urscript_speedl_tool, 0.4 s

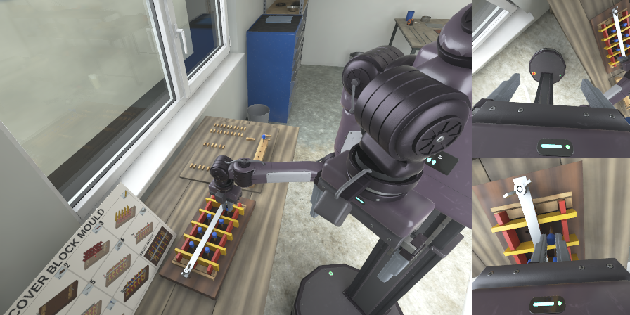R -74 765 577, 0 100 0, 89 0 -46, 14. L 146 334 191, 0 100 0, -55 0 84, 110. Base. Camera 854, -4 66 75, 100 5 0

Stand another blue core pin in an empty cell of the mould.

speedl(in_tool([-0.001, 0.000, 0.010, -0.01, 0.00, 0.00]), a=5) # right
rq_move(187) # right
speedl(in_tool([0.000, 0.000, 0.000, 0.00, 0.00, 0.00]), a=5) # left
rq_move(0) # left
set_base([0.000, 0.000, 0.000])
